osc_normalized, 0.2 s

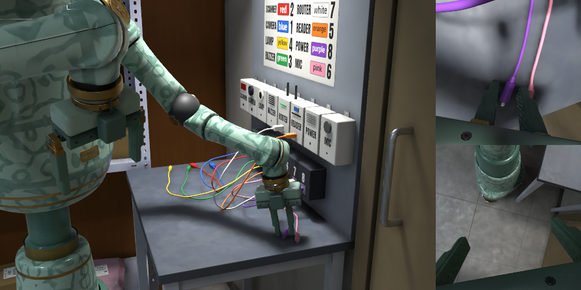R 358 -233 1165, -24 26 -93, 39 91 16, 110. L 506 284 836, 18 2 -98, 97 16 18, 24. Base. Camera 766 -740 1394, -38 88 -30, 92 39 -2

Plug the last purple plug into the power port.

[0.000, 0.000, 0.000, 0.000, 0.000, 0.000, -1.00, 0.000, 0.000, 0.000, -0.006, 0.001, -0.001, 0.55, 0.000, 0.000, 0.000]
